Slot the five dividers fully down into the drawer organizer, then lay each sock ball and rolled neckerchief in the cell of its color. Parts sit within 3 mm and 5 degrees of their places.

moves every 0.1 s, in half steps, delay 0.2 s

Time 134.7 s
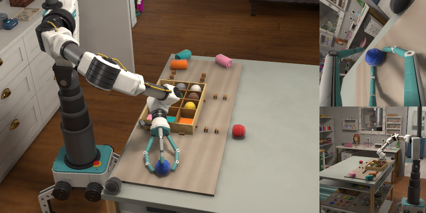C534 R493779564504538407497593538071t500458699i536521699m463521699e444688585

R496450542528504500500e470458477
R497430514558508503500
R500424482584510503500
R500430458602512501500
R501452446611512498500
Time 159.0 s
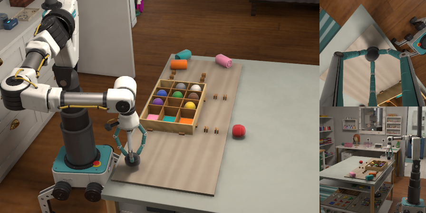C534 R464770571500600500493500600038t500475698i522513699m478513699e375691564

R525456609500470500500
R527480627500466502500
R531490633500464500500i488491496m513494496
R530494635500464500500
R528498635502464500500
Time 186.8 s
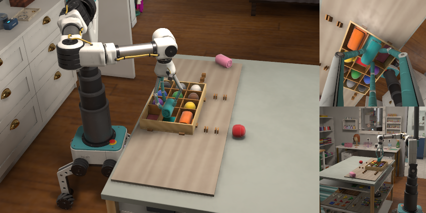C534 R498759640500600500403500525048t500470702i527515703m473515703e414681610

hold
hold
R498512502
R498530502
R496548502
R498558502
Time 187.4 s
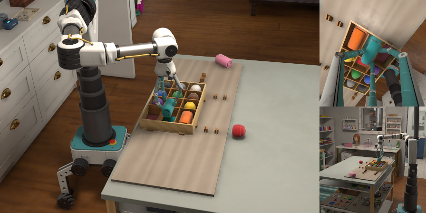C534 R498760640500600500403500525048t500470702i527515703m473515703e414681610

R496556502
R498548502
R498530502
R498514502500500498500
hold
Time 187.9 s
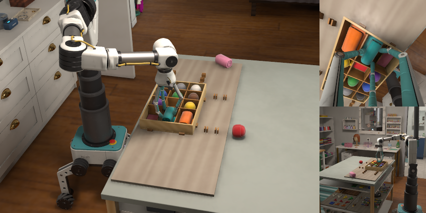C534 R498770640500600500403500525048t500470702i527515703m473515703e415683610

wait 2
Rt500506499i496495499m504496499
Rt500502500i499498500m501499500
Rt500499500i501500500m499500500
Rt500499500i501501500m498501500
Rt500498500i502501500m498501500
Rt500498500i502501500m497501500
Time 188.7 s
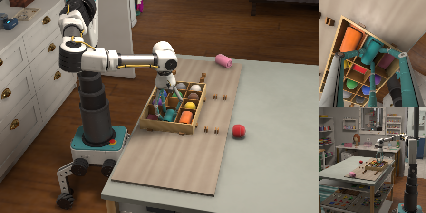C534 R498774640500600500403500525051t500468702i527516703m472516703e415683610

Rt500496499i505502499m496502499
Rt500495498i505502498m496502498
Rt500498498i502501497m499501497
Rt500499498i499500498m501500498
R500494502t500500499i498500498m502500498
R500478502
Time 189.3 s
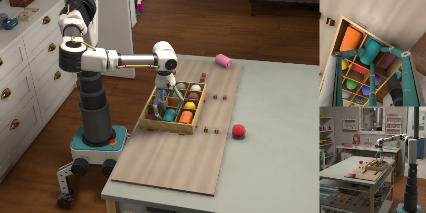C534 R498773640500600500403500525060t500464700i532518701m468518701e415683610

R501460508
R515446533500494500500t500501500i499500500
R533444563500486500500
R552456593500480500500
R561474610500478502500
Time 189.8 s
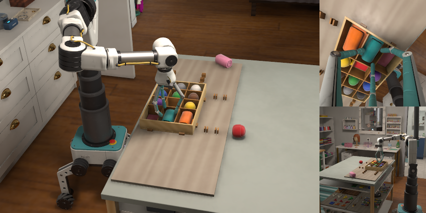C534 R498768641501600500403501524057t500465699i530517699m470517699e415683610

R562488616500476502500
R564496618500476500500
R564498618500476498500
R564498618500476498500
R564498618500476498500
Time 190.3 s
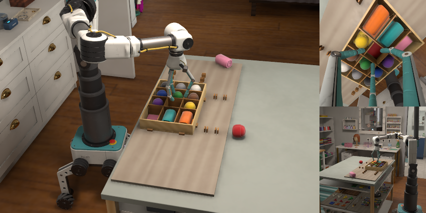C534 R511763663500600500400500508056t500466699i529517699m470517699e437677617

R564498618500476500500
R564496618500476500500e598468577
R564496616500476500500e593464584
R566496616500476498500
R564498616502476498500
